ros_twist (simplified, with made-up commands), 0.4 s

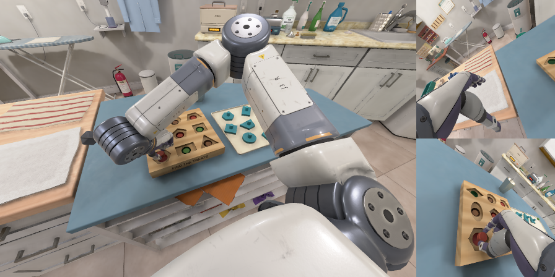R 455 -60 1006, 4 -3 -100, 78 -62 5, 10, tips 15 30 124, 15 65 126, 7 45 63, -10 42 56, -22 42 51. L 523 218 1253, 0 0 -100, -100 0 0, 96, tips 15 12 123, 21 -106 124, 4 -106 125, -13 -107 122, -28 -104 102. Base. Camera 117 -43 1393, 58 -37 -73, -53 -84 0

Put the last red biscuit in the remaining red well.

right_twist: {linear: {x: 0.000, y: 0.001, z: -0.032}, angular: {x: 0.00, y: 0.00, z: 0.00}}
right_gripper: {position: 0.000}
right_thumb: {thumb_x: -0.001, thumb_y: -0.015, thumb_z: 0.002}
right_index: {index_x: -0.002, index_y: 0.012, index_z: 0.003}
right_middle: {middle_x: 0.000, middle_y: 0.000, middle_z: 0.000}
right_ring: {ring_x: 0.000, ring_y: 0.000, ring_z: 0.000}
right_little: {little_x: 0.000, little_y: 0.000, little_z: 0.000}
left_twist: {linear: {x: 0.000, y: 0.000, z: 0.000}, angular: {x: 0.00, y: 0.00, z: 0.00}}
left_gripper: {position: 0.096}
left_thumb: {thumb_x: 0.000, thumb_y: 0.000, thumb_z: 0.000}
left_index: {index_x: 0.000, index_y: 0.000, index_z: 0.000}
left_middle: {middle_x: 0.000, middle_y: 0.000, middle_z: 0.000}
left_ring: {ring_x: 0.000, ring_y: 0.000, ring_z: 0.000}
left_little: {little_x: 0.000, little_y: 0.000, little_z: 0.000}
cmd_vel: {linear: {x: 0.000, y: 0.000}, angular: {z: 0.000}}
